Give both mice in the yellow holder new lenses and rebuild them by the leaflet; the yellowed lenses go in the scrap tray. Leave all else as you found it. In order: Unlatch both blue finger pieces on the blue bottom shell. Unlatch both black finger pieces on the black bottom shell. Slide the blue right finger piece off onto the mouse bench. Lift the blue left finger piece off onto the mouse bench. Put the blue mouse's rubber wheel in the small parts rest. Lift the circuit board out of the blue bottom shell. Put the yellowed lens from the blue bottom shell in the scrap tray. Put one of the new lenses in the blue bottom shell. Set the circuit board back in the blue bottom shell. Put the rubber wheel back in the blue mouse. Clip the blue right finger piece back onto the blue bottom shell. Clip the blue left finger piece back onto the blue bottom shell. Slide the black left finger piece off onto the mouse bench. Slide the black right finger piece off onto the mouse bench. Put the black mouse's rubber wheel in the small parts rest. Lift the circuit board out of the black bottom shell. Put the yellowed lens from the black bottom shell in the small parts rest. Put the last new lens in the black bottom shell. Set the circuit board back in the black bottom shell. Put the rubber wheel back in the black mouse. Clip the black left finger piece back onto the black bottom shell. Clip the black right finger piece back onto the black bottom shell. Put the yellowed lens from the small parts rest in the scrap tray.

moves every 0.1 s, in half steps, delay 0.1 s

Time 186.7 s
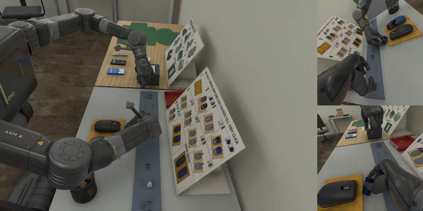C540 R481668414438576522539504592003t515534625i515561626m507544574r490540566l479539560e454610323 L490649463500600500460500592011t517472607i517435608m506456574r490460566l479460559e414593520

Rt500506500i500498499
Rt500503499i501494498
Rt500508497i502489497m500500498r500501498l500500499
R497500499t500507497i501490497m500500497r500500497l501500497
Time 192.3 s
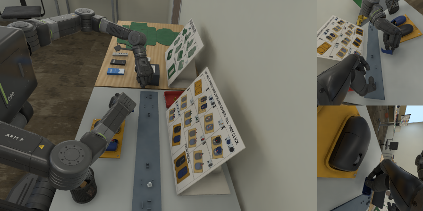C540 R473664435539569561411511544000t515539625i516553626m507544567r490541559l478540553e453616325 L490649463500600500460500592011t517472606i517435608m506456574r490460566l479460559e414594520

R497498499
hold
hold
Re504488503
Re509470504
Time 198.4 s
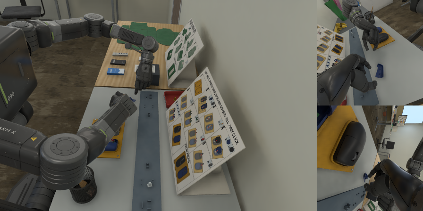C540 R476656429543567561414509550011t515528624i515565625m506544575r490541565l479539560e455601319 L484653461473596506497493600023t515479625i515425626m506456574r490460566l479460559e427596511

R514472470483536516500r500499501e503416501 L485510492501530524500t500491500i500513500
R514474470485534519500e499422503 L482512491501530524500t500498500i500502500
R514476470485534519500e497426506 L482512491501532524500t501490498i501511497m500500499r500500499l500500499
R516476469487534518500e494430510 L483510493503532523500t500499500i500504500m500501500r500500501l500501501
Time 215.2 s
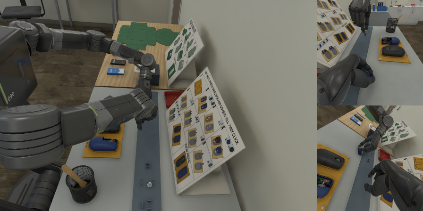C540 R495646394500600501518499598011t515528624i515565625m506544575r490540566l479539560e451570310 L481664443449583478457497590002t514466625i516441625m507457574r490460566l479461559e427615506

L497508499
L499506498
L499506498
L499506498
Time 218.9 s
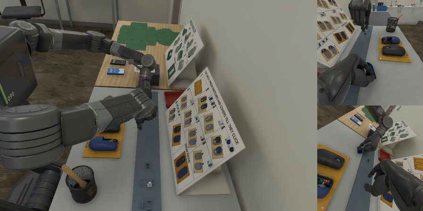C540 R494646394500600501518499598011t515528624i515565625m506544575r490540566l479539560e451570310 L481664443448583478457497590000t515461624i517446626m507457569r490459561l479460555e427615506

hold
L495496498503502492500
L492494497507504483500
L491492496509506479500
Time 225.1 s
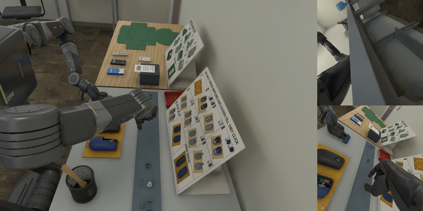C540 R494646394500600501518499598011t515528624i515565625m506544575r490540566l479539560e451570310 L457668452598521507492503600000t515459625i516445626m507457569r490459561l479459555e379610528

hold
hold
Lt500498499i500502499
Lt500501500i500501500
Li500499500
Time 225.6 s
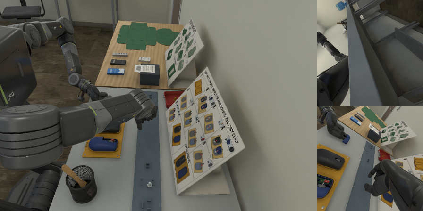C540 R494646394500600501518499598011t515528624i515565625m506544575r490540566l479539560e451570310 L457669452598521507492503600000t515460625i516445626m507457569r490459561l479459555e379611528

Lt500502500i500498500
Lt500502500i500497500
Lt500503500i499497500
Lt500503500m500500501r500500501l500500501
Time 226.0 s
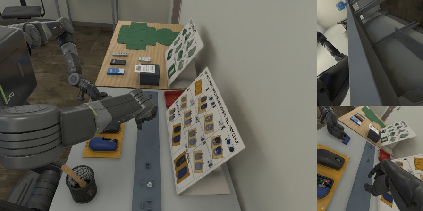C540 R494646394500600501518499598011t515528624i515565625m506544575r490540566l479539560e451570310 L457669452598521507492503600000t515462625i516443626m507457569r490459561l479459555e379611528

Li499500500m500500502r500500502l500501502
Li500501500r500501504l501502503
Li500501500m500500502l501501503
Lm499500502r500500502l500500502
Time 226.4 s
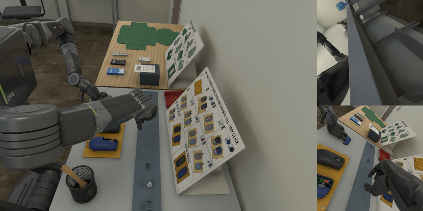C540 R494646394500600501518499598011t515528624i515565625m506544575r490540566l479539560e451570310 L457669452598521507492503600000t515464625i516442626m507457571r490460564l479461558e379611528

Lm499500502r500500502
Lm500500502l500500501
Lm500500502r500500501
L495498498
L492500497
L487500498
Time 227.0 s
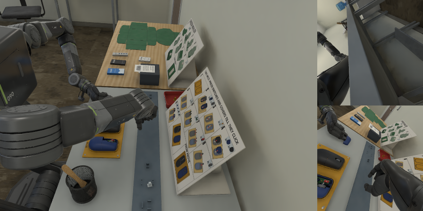C540 R494646394500600501518499598011t515528624i515565625m506544575r490540566l479539560e451570310 L456669452598521507492503600000t515464625i516442626m506457574r490460566l479461559e379610528

L485498497
L480498497
L478498498
L478498498
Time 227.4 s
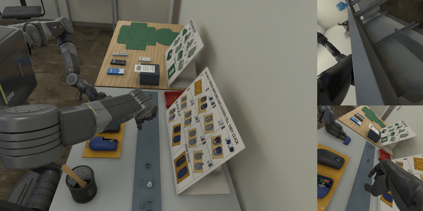C540 R494646394500600501518499598011t515528624i515565625m506544575r490540566l479539560e451570310 L453669451598521507492503600000t515464625i516442626m506457574r490460566l479461559e378610528

L480498497
L486498496
hold
hold
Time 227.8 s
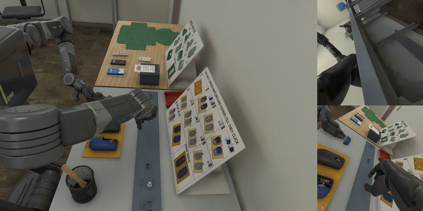C540 R494646394500600501518499598011t515528624i515565625m506544575r490540566l479539560e451570310 L450669451598521507492503600000t515464625i516442626m506457574r490460566l479461559e377609528

hold
hold
L500490500501502511500t501502500i500498500
L500482500500504521500t500507500i499492500
L502476499500504525500t500513500i499487500
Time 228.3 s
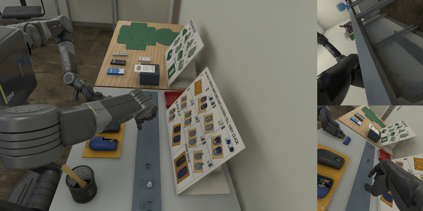C540 R494646394500600501518499598011t515528624i515565625m506544575r490540566l479539560e451570310 L450668451597525506493502600002t515466625i516441626m506457574r490460566l479461559e377608529

L501476497498504526500t500516500i499483500
L502476499501504527500t500518500i500482500
L500478500501506527500t500518500i500482500
L502480499501504527500
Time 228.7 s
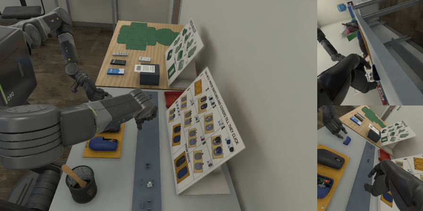C540 R494646394500600501518499598011t515528624i515565625m506544575r490540566l479539560e451570310 L450664451590544503496501600036t515488625i515418626m506457574r490460566l479461559e376597530

L502482499501504527500
L501482497501504524500
L502484499500504522500
L502488499500502521500
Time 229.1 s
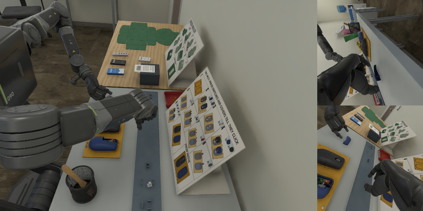C540 R494646394500600501518499598011t515528624i515565625m506544575r490540566l479539560e451570310 L450662451582557501498500600045t515494625i515412626m506457574r490460566l479461559e376593531

L504490498500502518500
L504490498501502515500
L503490496501502515500
L505492497499502516500
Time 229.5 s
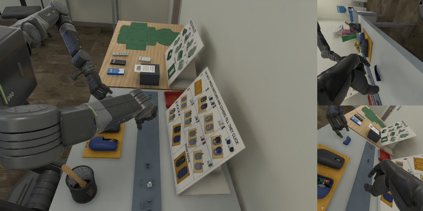C540 R494646394500600501518499598011t515528624i515565625m506544575r490540566l479539560e451570310 L451661451575566500500500600046t515495625i515412626m506457574r490460566l479461559e376591531

L507492496499502516500
L507492496500502518500
L509492495502504521500
L511492494501504524500
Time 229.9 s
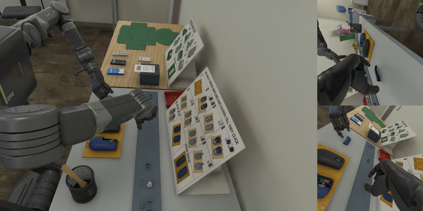C540 R494646394500600501518499598011t515528624i515565625m506544575r490540566l479539560e451570310 L453660451565576499501500600046t515495625i515412626m506457574r490460566l479461559e377594531

L512492493501504527500
L514492493501504527500
L516492492502504526500
L516494492502504526500
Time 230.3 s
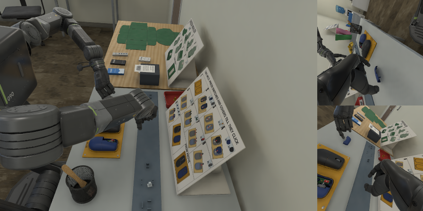C540 R494646394500600501518499598011t515528624i515565625m506544575r490540566l479539560e451570310 L455659450553585498504500600046t515495625i515412626m506457574r490460566l479461559e381599530

L516496492503504528500
L517496493503504528500e548538484
L517496493502502526500e547534482
L517498493504502525500e549530481
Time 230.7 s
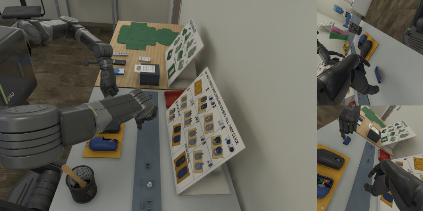C540 R494646394500600501518499598011t515528624i515565625m506544575r490540566l479539560e451570310 L458659449536593498507499600045t515495625i515412626m506457574r490460566l479461559e389608527

L514500493504502525500
L514500493504504525500
L512498493502504526500
L511500494503504528500
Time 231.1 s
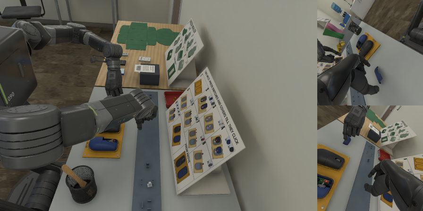C540 R494646394500600501518499598011t515528624i515565625m506544575r490540566l479539560e451570310 L461659448519598499509499600045t515495625i515412626m506457574r490460566l479461559e398613523

L509502495505502527500
L507502496506502524500
L504500498504502516500
hold
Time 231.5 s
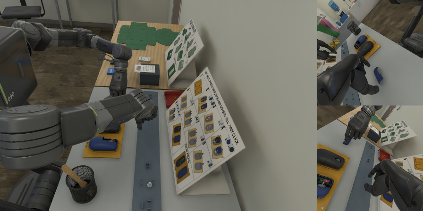C540 R495646394500600501518499598011t515528624i515565625m506544575r490540566l479539560e451570310 L462660448502600502512498599045t515495625i515412626m506457574r490460566l479461559e407617519

hold
hold
hold
L498512496
L498524496
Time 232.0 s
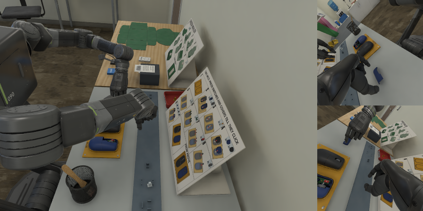C540 R494646394500600501518499598011t515528624i515565625m506544575r490540566l479539560e451570310 L462660448500600502512498599045t515495625i515412626m506457574r490460566l479461559e408618518

L498528496
L499522498499500498500
L499518498
L499514498
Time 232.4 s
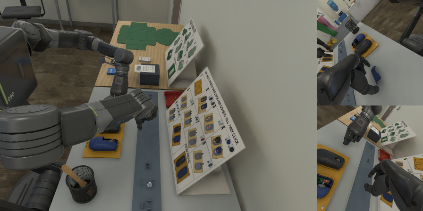C540 R495646394500600501518499598011t515528624i515565625m506544575r490540566l479539560e451570310 L462665447500600502512498599045t515495625i515412626m506457574r490460566l479461559e408619517

L499508498
hold
hold
hold
